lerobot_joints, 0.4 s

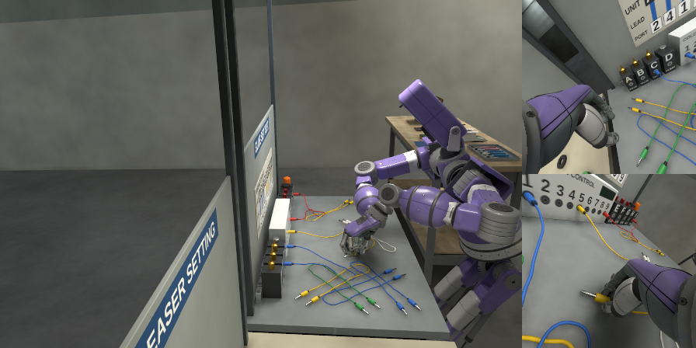R joints 101 6 -108 98 59 -108 163, 428 -9 16, 5 2 -100, 42 -91 0, 8, tips 15 35 124, 24 58 126, 7 58 125, -10 40 61. L joints 149 86 -119 124 66 -69 53, 461 353 223, 0 0 -100, -98 -17 -1, 26, tips 15 -26 124, 23 -67 126, 6 -67 125, -10 -41 66. Torso joints 441. Base. Camera 593 1544 899, 13 -94 -32, -99 -12 -5
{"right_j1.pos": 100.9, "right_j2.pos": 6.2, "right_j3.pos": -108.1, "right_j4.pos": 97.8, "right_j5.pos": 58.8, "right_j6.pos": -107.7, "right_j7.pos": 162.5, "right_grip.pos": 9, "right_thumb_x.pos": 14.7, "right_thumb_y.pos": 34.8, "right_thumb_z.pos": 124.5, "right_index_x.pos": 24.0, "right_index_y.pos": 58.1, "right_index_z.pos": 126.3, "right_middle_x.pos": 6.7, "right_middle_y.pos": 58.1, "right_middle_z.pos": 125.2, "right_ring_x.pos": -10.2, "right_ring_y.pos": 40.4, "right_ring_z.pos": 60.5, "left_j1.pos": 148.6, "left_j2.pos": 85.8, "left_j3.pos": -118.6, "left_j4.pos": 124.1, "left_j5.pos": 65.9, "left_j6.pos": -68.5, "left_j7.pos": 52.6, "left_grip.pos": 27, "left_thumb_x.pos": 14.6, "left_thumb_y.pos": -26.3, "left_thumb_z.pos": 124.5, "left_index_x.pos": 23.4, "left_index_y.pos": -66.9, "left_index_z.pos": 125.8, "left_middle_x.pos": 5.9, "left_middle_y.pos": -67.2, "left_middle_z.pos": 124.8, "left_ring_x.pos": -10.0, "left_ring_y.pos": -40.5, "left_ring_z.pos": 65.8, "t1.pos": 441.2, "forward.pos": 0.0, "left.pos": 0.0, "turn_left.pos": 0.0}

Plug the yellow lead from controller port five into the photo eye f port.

{"right_j1.pos": 106.6, "right_j2.pos": 8.3, "right_j3.pos": -105.0, "right_j4.pos": 103.0, "right_j5.pos": 64.4, "right_j6.pos": -111.1, "right_j7.pos": 163.0, "right_grip.pos": 0, "right_thumb_x.pos": 16.9, "right_thumb_y.pos": 50.7, "right_thumb_z.pos": 119.0, "right_index_x.pos": 22.0, "right_index_y.pos": 48.5, "right_index_z.pos": 122.8, "right_middle_x.pos": 6.0, "right_middle_y.pos": 52.0, "right_middle_z.pos": 122.3, "right_ring_x.pos": -10.2, "right_ring_y.pos": 42.2, "right_ring_z.pos": 56.0, "left_j1.pos": 148.7, "left_j2.pos": 85.8, "left_j3.pos": -118.5, "left_j4.pos": 124.1, "left_j5.pos": 66.0, "left_j6.pos": -68.6, "left_j7.pos": 52.6, "left_grip.pos": 27, "left_thumb_x.pos": 14.7, "left_thumb_y.pos": -26.2, "left_thumb_z.pos": 124.5, "left_index_x.pos": 23.4, "left_index_y.pos": -66.8, "left_index_z.pos": 125.8, "left_middle_x.pos": 5.9, "left_middle_y.pos": -67.3, "left_middle_z.pos": 124.8, "left_ring_x.pos": -10.0, "left_ring_y.pos": -40.0, "left_ring_z.pos": 65.2, "t1.pos": 440.8, "forward.pos": 0.0, "left.pos": 0.0, "turn_left.pos": 0.0}
